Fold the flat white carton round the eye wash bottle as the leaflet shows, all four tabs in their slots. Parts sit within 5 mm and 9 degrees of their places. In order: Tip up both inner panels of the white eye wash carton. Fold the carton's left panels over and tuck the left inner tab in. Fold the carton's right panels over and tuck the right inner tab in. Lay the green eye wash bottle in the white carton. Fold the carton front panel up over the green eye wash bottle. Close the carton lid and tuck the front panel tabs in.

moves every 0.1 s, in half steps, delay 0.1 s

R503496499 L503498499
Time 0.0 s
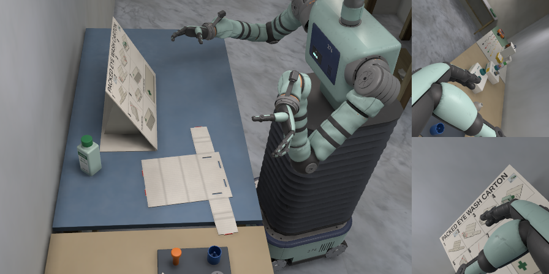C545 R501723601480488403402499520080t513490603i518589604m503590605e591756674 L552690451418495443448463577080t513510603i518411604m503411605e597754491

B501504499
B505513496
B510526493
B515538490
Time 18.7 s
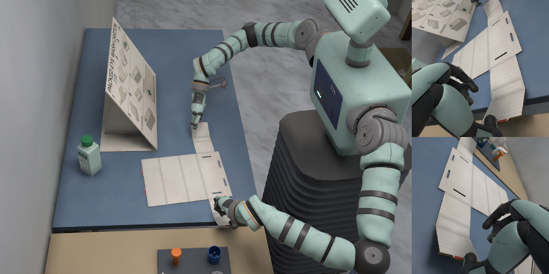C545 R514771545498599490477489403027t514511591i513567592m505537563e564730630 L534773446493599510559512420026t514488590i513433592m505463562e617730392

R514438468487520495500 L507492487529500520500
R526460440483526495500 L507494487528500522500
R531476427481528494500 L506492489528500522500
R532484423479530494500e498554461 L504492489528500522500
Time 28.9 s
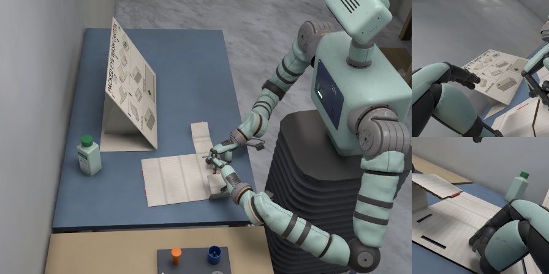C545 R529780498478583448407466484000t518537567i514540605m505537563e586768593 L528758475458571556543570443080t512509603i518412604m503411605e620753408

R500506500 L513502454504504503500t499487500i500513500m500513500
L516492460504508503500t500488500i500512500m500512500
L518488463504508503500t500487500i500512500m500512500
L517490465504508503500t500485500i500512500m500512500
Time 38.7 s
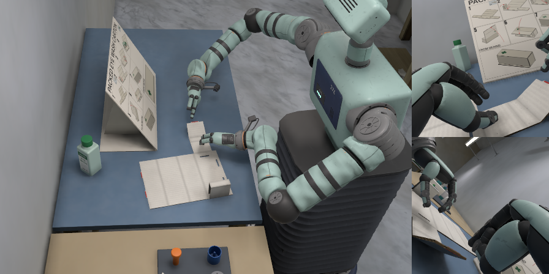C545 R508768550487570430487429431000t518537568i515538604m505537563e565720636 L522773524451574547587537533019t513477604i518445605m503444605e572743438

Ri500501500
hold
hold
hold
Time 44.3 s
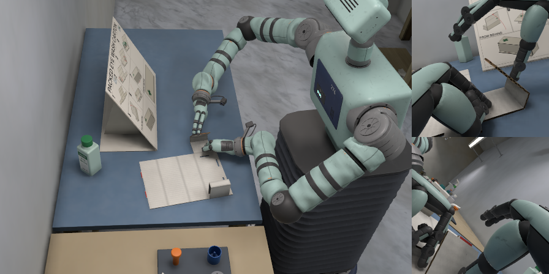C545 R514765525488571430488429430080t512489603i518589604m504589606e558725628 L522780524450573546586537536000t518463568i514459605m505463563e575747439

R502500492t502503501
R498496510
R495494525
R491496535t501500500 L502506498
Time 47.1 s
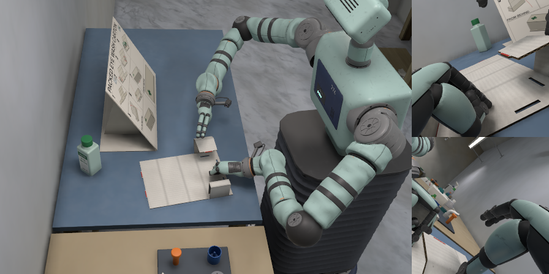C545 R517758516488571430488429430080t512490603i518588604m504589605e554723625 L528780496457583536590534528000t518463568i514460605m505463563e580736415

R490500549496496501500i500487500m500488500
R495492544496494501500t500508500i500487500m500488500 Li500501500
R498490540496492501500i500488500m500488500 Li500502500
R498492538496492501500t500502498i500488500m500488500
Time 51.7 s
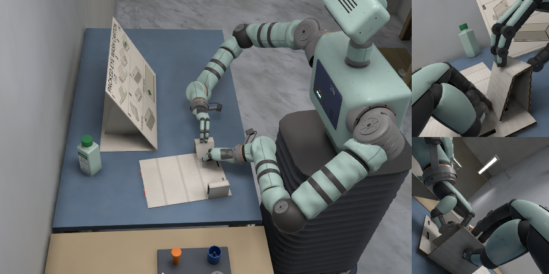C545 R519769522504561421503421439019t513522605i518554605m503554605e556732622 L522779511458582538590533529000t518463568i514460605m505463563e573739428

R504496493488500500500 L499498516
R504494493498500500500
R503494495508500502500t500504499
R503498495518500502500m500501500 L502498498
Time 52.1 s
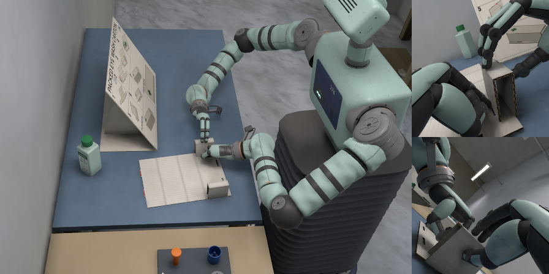C545 R519769521504560420503420440021t512522605i518555605m504554605e557733622 L522779513458582539590533529000t518463568i514459605m505463563e572740430

R503504495526500501500t500504499 L503498496
R503502496526500501500m500500501 L503498496
R502500498522500500500m500500501 L503498495
R500500498514500501500t501504499i500496499m500498500
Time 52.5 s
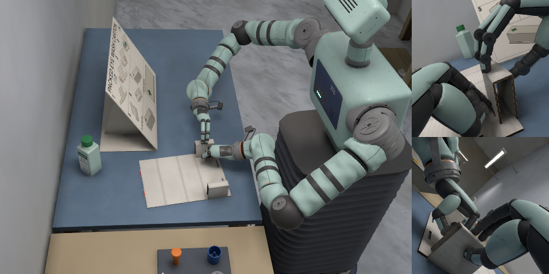C545 R520769521503572430504430428019t513525604i518556605m504557605e553726623 L522779513458582539590533528000t518463568i514460605m505463563e573740430

R500500498t501505499i500495499
R503496495m500497499 L500498500
R504490491 L500498502
R504488489
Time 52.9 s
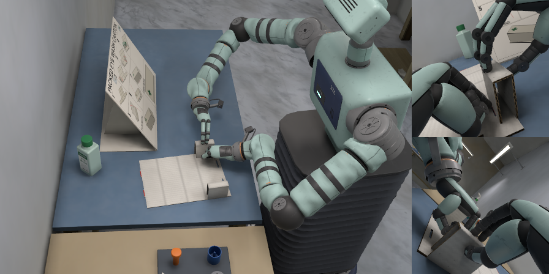C545 R520769521503575434504433425016t513526604i518553605m504555605e551723623 L522779513458582539590533529000t518463568i514460605m505463563e573740430

R507486487
R506490489 L504498503
Rt501504499
Rt501503499i500501500
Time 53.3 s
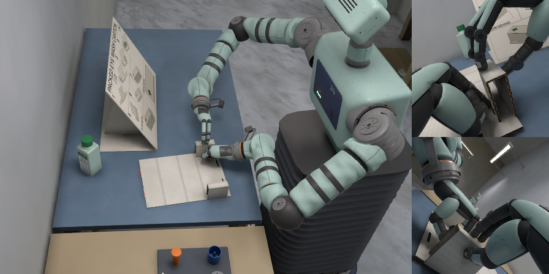C545 R520767519503575434504434425016t512524604i518551604m504555604e551722622 L522779513457582538590533529000t518463568i514459605m505463563e573740430

Rt501502500m500501501
Rt500500501i500504501
R503496495i500503501 L502498502
R504496493t501501500
L502496502
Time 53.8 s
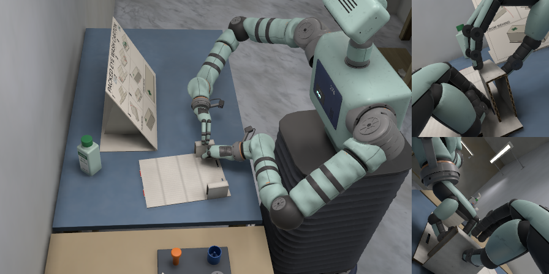C545 R520767519503575434504434425022t512521605i518555605m504556605e551722622 L522779513458582538590533529000t518463568i514459605m505463563e573740430

Li500502499
R501498504t502504499 L503496496
R499492514t502505499 L506494489
R498472518 L509484473i500502499
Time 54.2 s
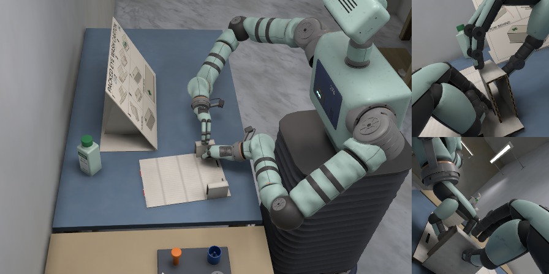C545 R520767520503575434504434425019t513523604i518555605m504556605e551721623 L522779512458582539590533529000t518463568i515461604m505463563e573740429

R498450518500502500500t500501500 L506470458502498500500i500499501
R501454515501514494500t499499500 L478464445510488500500e506472460
R504470513503526486500 L444466434516476501500
R504478513503530484500 L428466431518472502500
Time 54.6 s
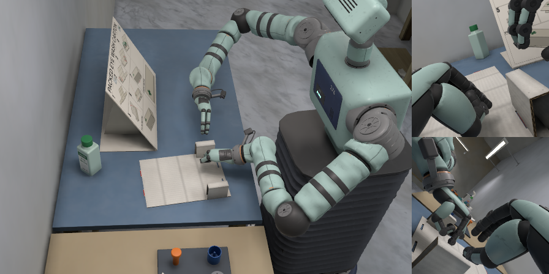C545 R519758524500575434493435425019t513524604i518555605m504556605e554715629 L517772501454579540587531539000t518463568i515460605m505463563e575735421

R504480513503530486500 L428466431520470500500
R506480513503532486500 L428466431520470500500
R506480513503532484500 L428464433520470502500
R505482515503530484500 L428464431520470502500
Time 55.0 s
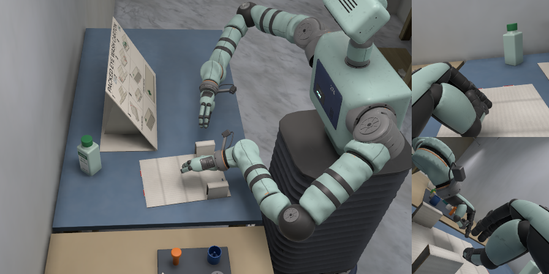C545 R520755527494577437470438427019t513524604i518555605m504556605e558713633 L502766487446574541577524559000t518463568i515460605m505463563e576732417

R505484515503530486500 L428466431520470502500
R507486518503532486500 L428466433520470502500
R502486519503532486500 L430466433520470500500e484484507
R484486517503532486500 L430466433520470500500e482486511
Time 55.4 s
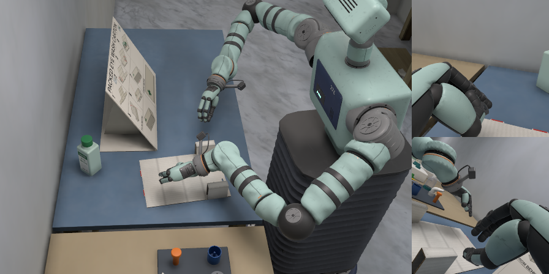C545 R520752532488580441444445437019t513524604i518555605m504556605e564711638 L483758470436567538560511580000t518463568i515460605m505463563e574728416

R468488518503532486500 L427464435518472502500e485504524
R462488519503532484500 L426464432516476501500e489522536
R470488518503532484500 L433468438514480501500e487528544
R519488518505532487500e507490505 L463482462508488502500e489520533
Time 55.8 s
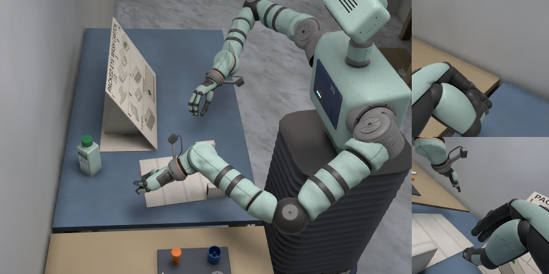C545 R512750536484583447425455452019t513524604i518555605m504556605e563708638 L467751456430562535544500590000t518463568i515460605m505463563e571731423

R564488519504528489500e522494514 L491494486
R555490513502518492500e518498512
hold
L502498500
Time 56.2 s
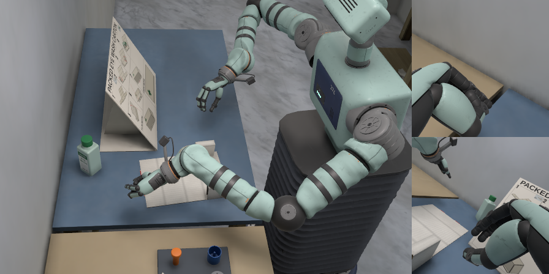C545 R521749539482585450416460463019t513524604i518555605m504556605e567707640 L465750454428561534542500591000t518463568i515460605m505463563e571732424

hold
hold
hold
R506496499
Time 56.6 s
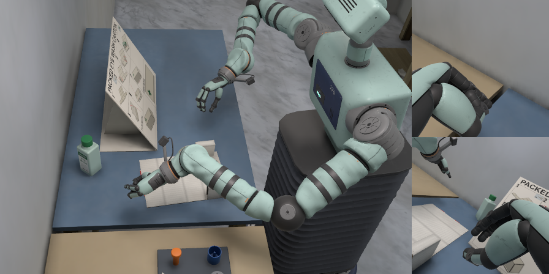C545 R521749539482585450416460463019t513524604i518555605m504556605e567707640 L465750454429561534542500591000t518463568i515460605m505463563e571732424

L506496501
hold
R502498500
hold
hold
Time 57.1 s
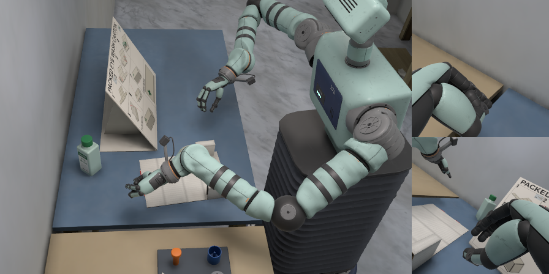C545 R521749539482585450416460463019t513524604i518555605m504556605e567707640 L465750454429561534542500591000t518463568i515460605m505463563e571732424

L502496498t500500502i499497501
Lt499502514i499485503m499499509
Lt497516532i500473504m499492527
Lt496536535i503459500m498468540
Lt496545523i503467498m499450533
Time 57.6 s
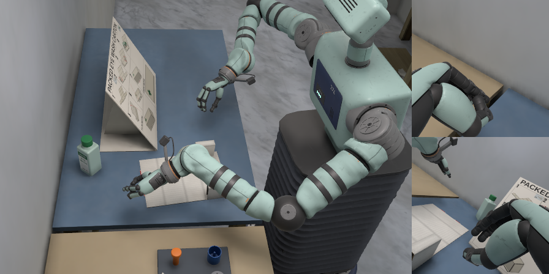C545 R521749539482585450416460463019t513524604i518555605m504556605e567707640 L465750454429561534542500591002t516468589i514444608m504462580e571732424

Lt498534508i503479497m499454517
Lt499518499i502488497m500475503
Lt499508498m500489499
hold
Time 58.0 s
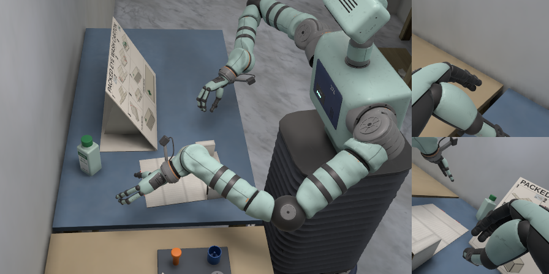C545 R521749539482585450416460463019t513524604i518555605m504556605e567707640 L465750454429561534542500591080t513508604i517414605m503414605e571732424

Lm500497500 B501500499
B504500489
B511500472
B517499456
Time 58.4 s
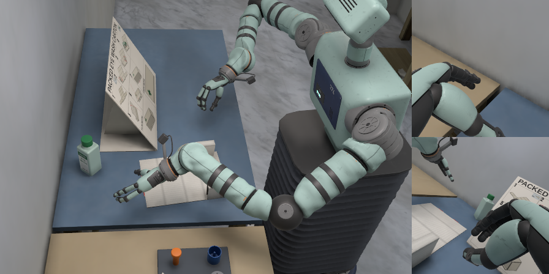C545 R521749541480585451415460465019t513524604i518555605m504556605e568707641 L463750458429561535545500589080t513511603i518411604m503410605e569732424

B519499450
B517499455
B512499469
B505500486
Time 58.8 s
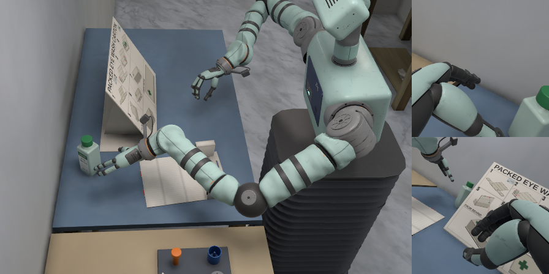C545 R516749556474585454411461477019t513524604i518555605m504556605e577707648 L447751481435562545556500583080t513511603i518411604m503410605e549732433

hold
hold
hold
hold
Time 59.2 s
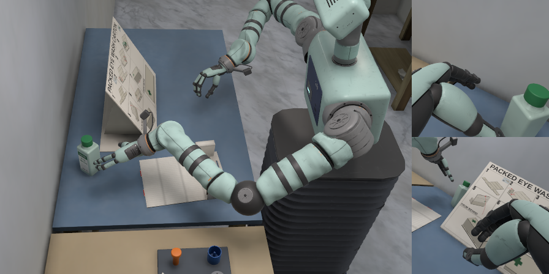C545 R517749557473585454411460478019t513524604i518555605m504556605e579707649 L448750483435561546557500582080t513511603i518411604m503410605e546732435

hold
hold
hold
hold
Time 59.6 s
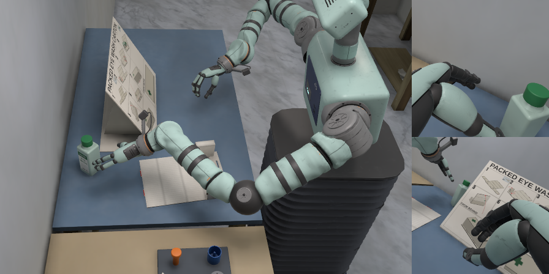C545 R516749557474585454411460478019t513524604i518555605m504556605e579707649 L447750483436561545557500582080t513511603i518411604m503410605e546732435

hold
L488510508t500497501i500503501m500504500e497512528
L474524519t500495501i500505501m500505500e495522552
L469528523m500505500e495520562
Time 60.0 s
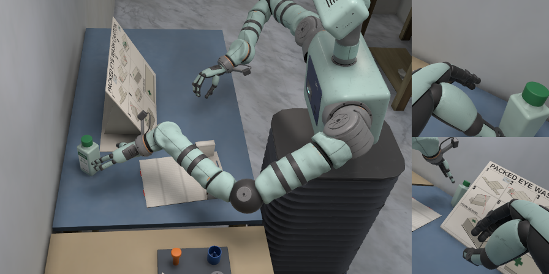C545 R517749557473585454411460478019t513524604i518555605m504556605e579707649 L444753485436561546558500582080t513509604i518414605m503413605e545734440

L470528521t500495501i500505500m500505500e495516564
L470526521t500496501i500502500m500501500e493510566
L472528521t500489501i500506501m500503500e491502566
L474526519t500498500i500501500m500501500e491496564
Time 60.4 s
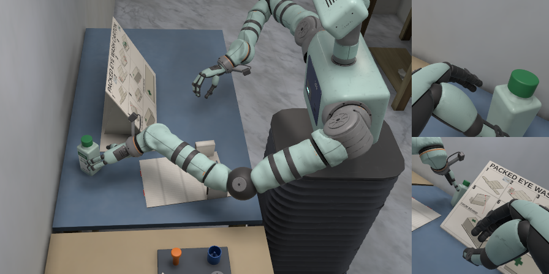C545 R517749557474585454411460478019t513524604i518555605m504556605e579707649 L437759490436562546558500582073t513504605i518418605m504417605e544737450

L476522517t500494501i500505501m500503500e491490560
L480518516t500504499i500498499m500501500e489482552
L484514514t500501499i500500499m500503500
L484514512t500500499i500502499m500505500
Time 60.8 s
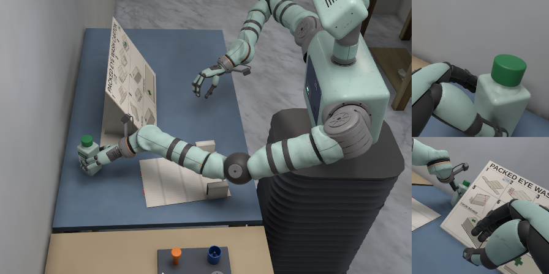C545 R517749557473585454411460478019t513524604i518555605m504556605e579707649 L431765494436562546558500582068t513500605i518420605m504419605e542733464

L488512510t500497500i500504500m500505500
L496504504t500495500i500506500m500505500
Lt500495500i500506500m500505500
Li500505500m500505500
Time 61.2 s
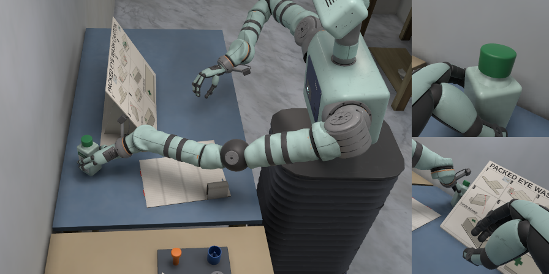C545 R517749557474585454411460478019t513524604i518555605m504556605e579707649 L429767496436561546558500582058t513496605i518426605m504425605e540729469

Lt500496500i500505500m500505500
Lt500496500i500505500m500505500
L504496498t500496500i500505500m500505500
Lt500496500i500505500m500505500
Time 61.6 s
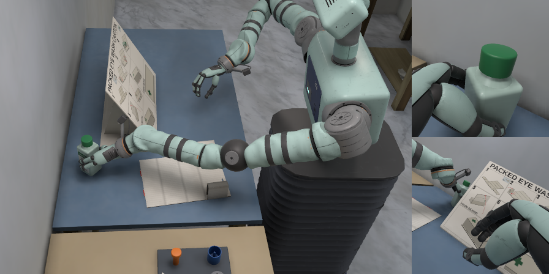C545 R517749557474585454411460478019t513524604i518555605m504556605e579707649 L429767496436561545558500582048t513493605i517432605m504431605e540729469

Lt500501500i501500500m500505500
Lt500497500i500502500m500501500
Lt500489499i500507499m500502499
Rt500497500i500503500m500503500 L504494498t501480498i499512499m500504499
Rt500491500i500509500m500508500 L504488498t501478497i500513498m500506499
Rt500486500i500514500m500513500 L508478496t502478497i500514498m500508499
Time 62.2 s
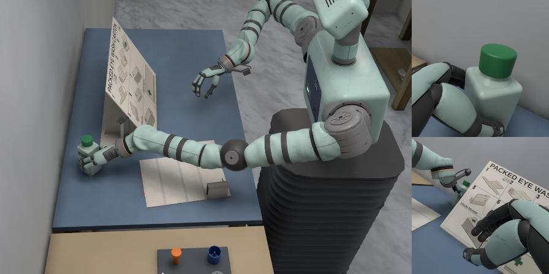C545 R517749557474585454411460478021t513522604i518556605m504557605e579707649 L429767496436562545558500582045t512491604i517434605m504433605e540729469

Rt500483500i500517500m500516500 L530460495500504500500i500515497m500509498
Rt500481500i500518500m500518500 L556446493500506502500
Rt500485500i500514500m500514500 L578454492500508502500
L586470492500508500500e549562447
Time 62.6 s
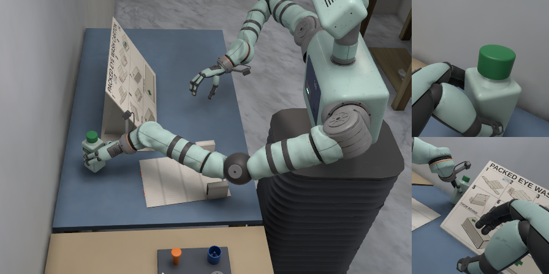C545 R517749557474585454411460478060t512503605i518576606m504576606e579707649 L437759495437561547560500580043t512491605i518435605m504434605e546740456

L588484492500508500500
L588492492500508500500
L588494492500508500500
L588496492500508500500
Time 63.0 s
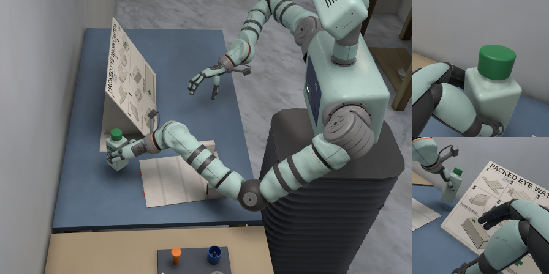C545 R517749557474585454411460478072t512497604i518581606m504581606e579707649 L454757494439562550563500577043t512491605i518435605m503434605e555749448

L588496492500508500500
L588498492500508500500
L586504492500508500500t503478496
L582510492500508500500
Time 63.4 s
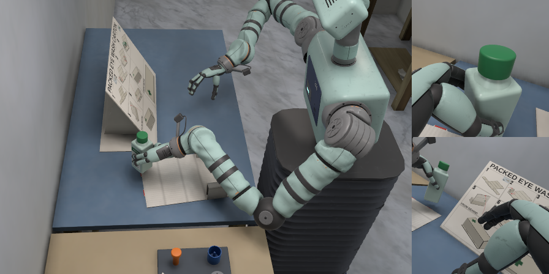C545 R517749557474585454411460478072t512497604i518582606m504581606e579707649 L473757492442562553568500574043t512491605i518435605m503434605e566756439

L570514494500508500500
L558518495500508500500
L546518495502508500500
L536514495
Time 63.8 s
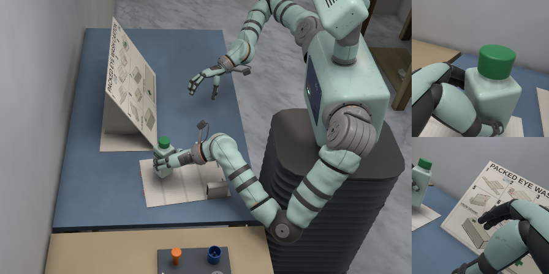C545 R517749557474585454411460478072t512497604i518582606m504581606e579707649 L488761491445562556572501569043t512491605i518435605m503434605e578760432

L522506498500502500500
hold
hold
hold
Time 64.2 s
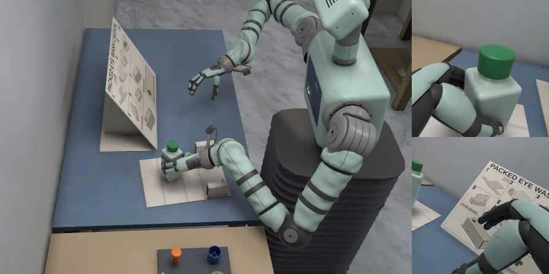C545 R517749557474585454411460478072t512497604i518582606m504581606e579707649 L493763491446561558573500568043t512491605i518435605m503434605e582762430

hold
hold
L502496498
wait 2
L502506498
L502514498
L502512500
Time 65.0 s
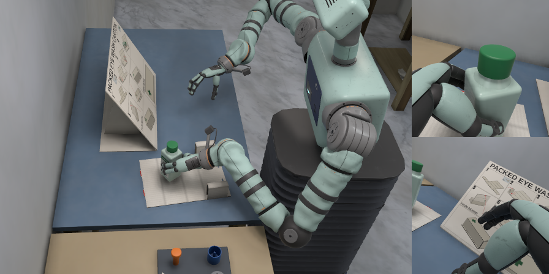C545 R517749557474585454411460478072t512497604i518582606m504581606e579707649 L493765491447561558574500568043t512491605i518435605m503434605e583762430

L502508500t503483498i499510499m500505499
L502504498t501494500i500504500m500502500
Lt499501500i500499500m500499500
Lt499501500i500499500m500499500
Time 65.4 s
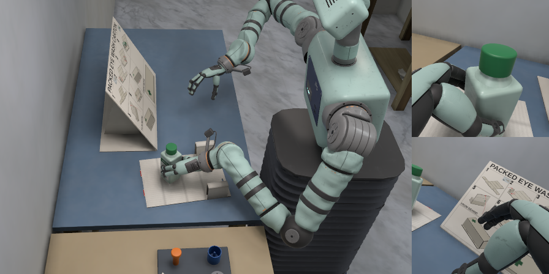C545 R517749557473585454411460478072t512497604i518582606m504581606e579707649 L493767491446561558574500568044t513491605i518434605m503434605e584762430

Lt499502500i500498500m500498500
Lt499502500i500498500m500498500
Lt499505500i500494500m500494500
L502496500t499509500i500489500m500489500
Lt500509500i500488500m500488500
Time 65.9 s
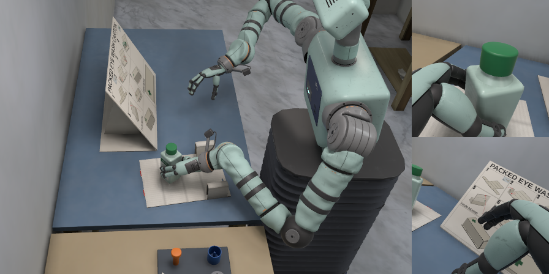C545 R517749557474585454411460478072t512497604i518582606m504581606e579707649 L493767491446561558573500568054t513496605i518429605m504429605e584762430

hold
hold
hold
L504496498
L510488490
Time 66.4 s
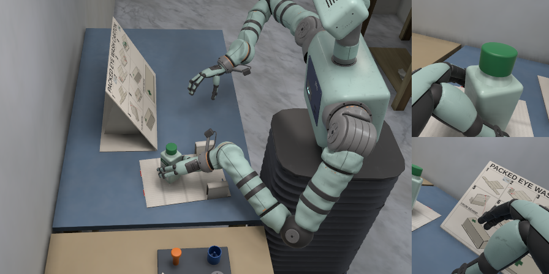C545 R517749557474585454411460478072t512497604i518582606m504581606e579707649 L493767491446561558574500568072t513504605i518419605m503419605e584762430

L518476480
L529464469
L537456459
L541454457e523484459
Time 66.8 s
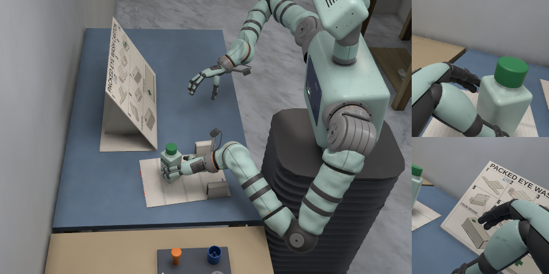C545 R517749557474585454411460478072t512497604i518582606m504581606e579707649 L499760484446561558573500568072t513504605i518419605m503418605e587760423

L537458461t500499500e521484464
L523474477
L508488492
hold
